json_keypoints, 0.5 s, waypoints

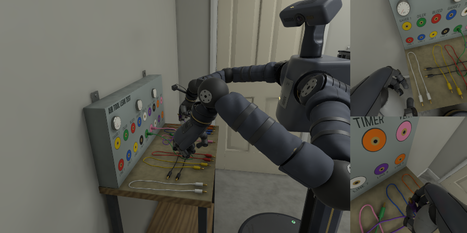R 595 -139 926, 16 39 -91, 39 -87 -30, 0, tips 17 42 106, 19 51 108, 6 46 62, -10 43 55, -22 42 50. L 451 361 1040, -22 -39 -89, -94 -17 31, 11, tips 17 -28 106, 18 -65 108, 7 -43 75, -10 -40 66, -22 -39 60. Base. Camera 369 932 1369, 22 -91 -35, -98 -22 -5
{"right": {"points": [576.5, -184.8, 1035.2, 591.2, -129.8, 929.1, 599.1, -147.2, 923.1], "thumb": [17.0, 42.0, 105.8], "index": [19.3, 50.7, 107.9], "middle": [6.5, 45.6, 62.3], "ring": [-10.2, 43.2, 55.5], "little": [-22.0, 41.7, 50.5]}, "left": {"points": [478.1, 408.1, 1147.0, 437.0, 358.5, 1044.5, 465.8, 363.9, 1035.0], "thumb": [17.5, -28.5, 106.4], "index": [17.5, -65.4, 107.7], "middle": [6.7, -43.2, 74.9], "ring": [-10.0, -40.1, 66.4], "little": [-21.5, -39.1, 59.6]}, "base": [0.0, 0.0, 0.000]}

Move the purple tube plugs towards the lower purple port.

{"right": {"points": [560.8, -138.3, 1026.8, 551.7, -122.9, 907.7, 567.7, -134.8, 906.6], "thumb": [20.9, 61.0, 91.8], "index": [24.2, 31.7, 91.9], "middle": [6.5, 45.6, 62.5], "ring": [-10.3, 43.3, 55.1], "little": [-22.2, 41.6, 50.8]}, "left": {"points": [477.9, 408.1, 1147.0, 436.7, 358.5, 1044.6, 465.8, 363.9, 1035.0], "thumb": [17.4, -27.6, 106.8], "index": [17.1, -66.0, 107.4], "ring": [-10.0, -40.2, 66.9], "little": [-21.3, -39.1, 59.4]}, "base": [0.1, 0.0, 0.000]}
